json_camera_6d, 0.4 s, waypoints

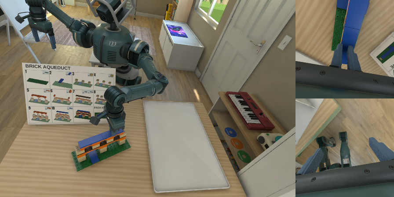R -560 -304 880, -17 73 66, -89 -40 22, 110. L -153 145 707, -18 73 65, -51 -64 58, 13. Base. Camera 1526, 17 -73 -66
{"right": {"position": [-0.560, -0.304, 0.880], "rotation": [-0.422, 0.550, -0.720, -0.891, -0.400, 0.217], "gripper": 0.110}, "left": {"position": [-0.153, 0.145, 0.707], "rotation": [-0.844, 0.227, -0.486, -0.505, -0.640, 0.579], "gripper": 0.013}, "base": [0.000, 0.000, 0.000]}

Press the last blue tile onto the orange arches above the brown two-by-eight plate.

{"right": {"position": [-0.560, -0.304, 0.879], "rotation": [-0.422, 0.551, -0.720, -0.891, -0.400, 0.216], "gripper": 0.110}, "left": {"position": [-0.138, 0.118, 0.691], "rotation": [-0.844, 0.225, -0.487, -0.505, -0.641, 0.578], "gripper": 0.051}, "base": [0.000, 0.000, 0.000]}
